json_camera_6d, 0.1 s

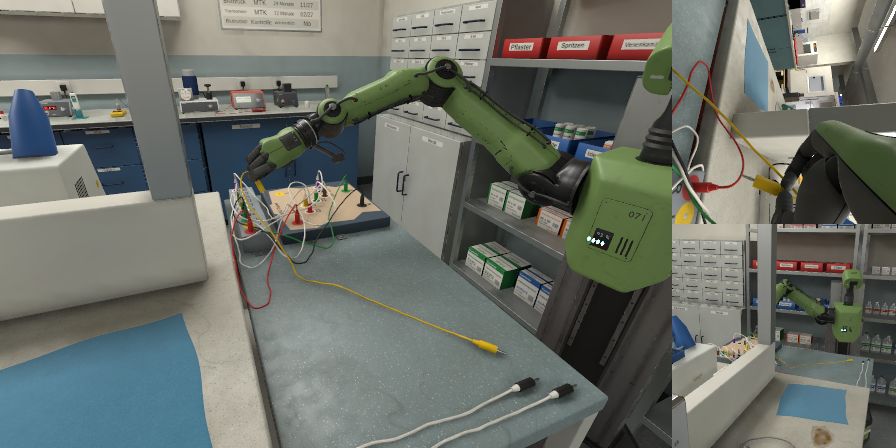R -184 -96 738, -77 51 39, -30 26 -92, 0, tips 17 37 106, 19 53 108, 7 45 63, -10 43 56. Base. Camera 411, 1 -89 -45
{"arm": {"position": [-0.184, -0.096, 0.738], "rotation": [0.570, 0.820, 0.048, -0.295, 0.259, -0.919], "gripper": 0.000, "thumb": [0.017, 0.037, 0.106], "index": [0.019, 0.053, 0.108], "middle": [0.007, 0.045, 0.063], "ring": [-0.010, 0.043, 0.056]}, "base": [0.000, 0.000, 0.000]}

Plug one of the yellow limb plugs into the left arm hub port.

{"arm": {"position": [-0.210, -0.096, 0.754], "rotation": [0.457, 0.883, 0.106, -0.360, 0.293, -0.886], "gripper": 0.000, "thumb": [0.018, 0.045, 0.102], "index": [0.020, 0.046, 0.104], "middle": [0.007, 0.045, 0.063], "ring": [-0.010, 0.043, 0.055]}, "base": [0.000, 0.000, 0.000]}
